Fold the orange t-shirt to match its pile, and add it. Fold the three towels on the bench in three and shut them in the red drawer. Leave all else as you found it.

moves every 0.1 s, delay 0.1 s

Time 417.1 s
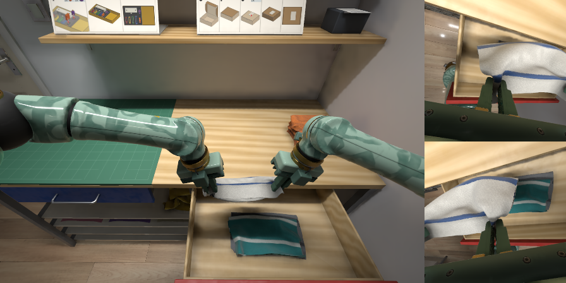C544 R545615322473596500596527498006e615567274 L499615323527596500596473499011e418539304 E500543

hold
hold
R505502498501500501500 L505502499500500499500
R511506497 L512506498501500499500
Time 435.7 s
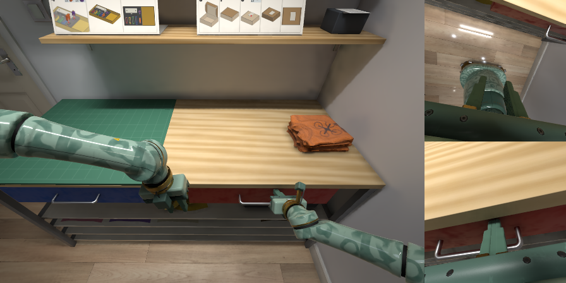C543 R563662349496555583600503502000e607592258 L475624313521598499598479498032e401537298 E500543

hold
hold
hold
R500498496499500500500
R500496489497500500500
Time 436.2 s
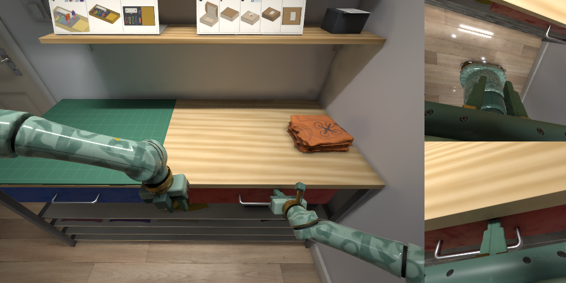C544 R563661348496556583600503502000e608592258 L475624313521598499598479498032e401537298 E500543

R500494481496500500500
R500491475495499500500
R500490473494499500500
R500491474494500500500
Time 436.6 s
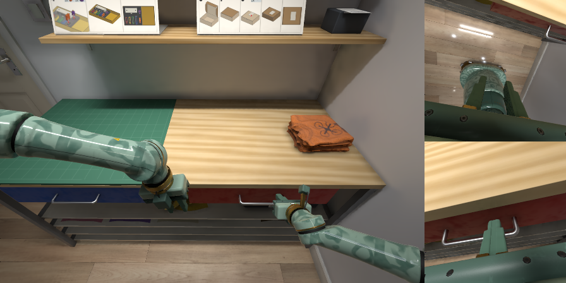C544 R563658340496560580600503503000e612589255 L475624313521598499598479498032e401537298 E500543

R499492477495500501500
R499492480496500501500
R500494485497500500500e508492497
R500496489498500500500
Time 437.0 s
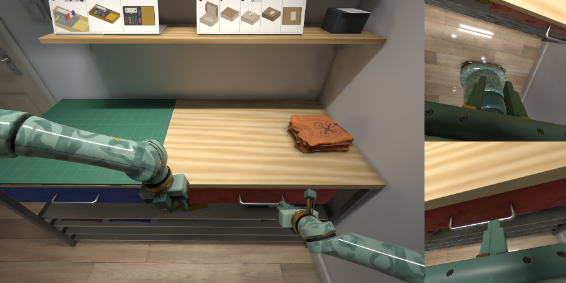C544 R563655331495566575600504502000e617585251 L475624313521598499598479498032e401537298 E500543

hold
hold
hold
hold
R501493494497499500540 L498499499501500500540
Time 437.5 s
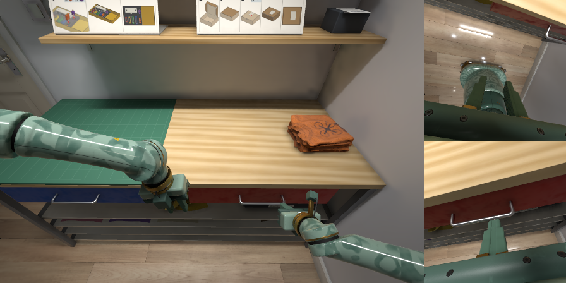C544 R563654329495567574600505502000e618584251 L475624313521598499598479498032e401537298 E500543

R502486489493499501540 L495498498501500500540
R503479483489499501540 L493497497502500501540
R504474480486499502540 L491496496502500501538
R505471477485499502540 L490496495502500501500
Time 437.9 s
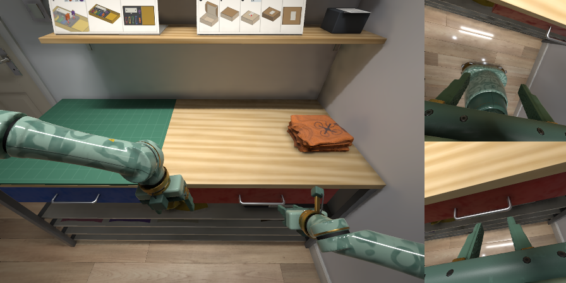C544 R564648324493575566600506503059e622578250 L473623312520598502598480497102e399537297 E500543

R504470476484499502537 L490496495503500501500
R504470476484499502500 L490496496503500501500
R504471477484498502500 L490496497502500501500
R504473479486498502500 L491496496502500501500
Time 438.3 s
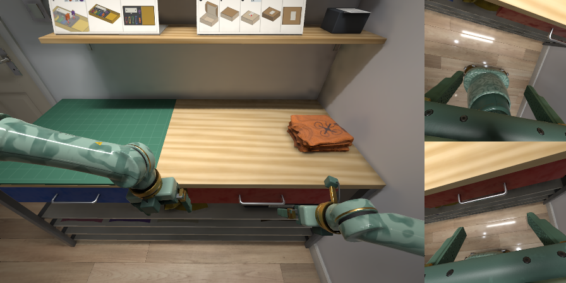C544 R566635314490587548599510503110e628566249 L468622311519598505598481497110e395535295 E500543

R503476481488499502500 L492496497502500501500
R502481485490500501500 L494497497502500501500
R502487490493500501500 L496498498
R501493495496499501500
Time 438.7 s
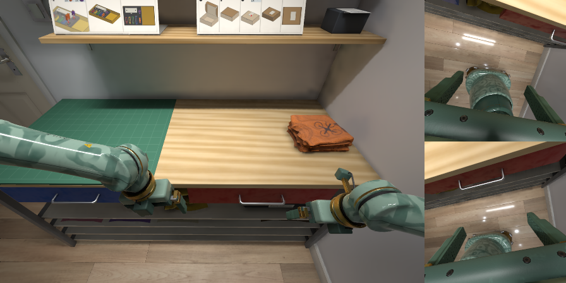C543 R567626306487594533599513502110e631558247 L465620310518598508598483496110e392534293 E500543

L499500500
hold
hold
hold
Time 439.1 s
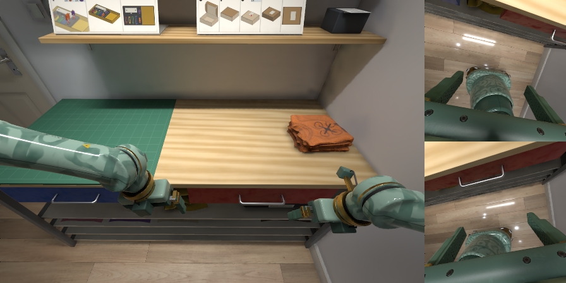C544 R567625306486594531599514503110e632557247 L465620310517598508598483496110e392534292 E500543

hold
hold
hold
hold
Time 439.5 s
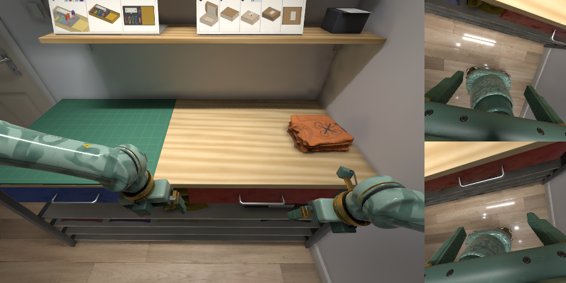C544 R567625306486594531599513503110e632557247 L465620310517598508598483496110e392534292 E500543

hold
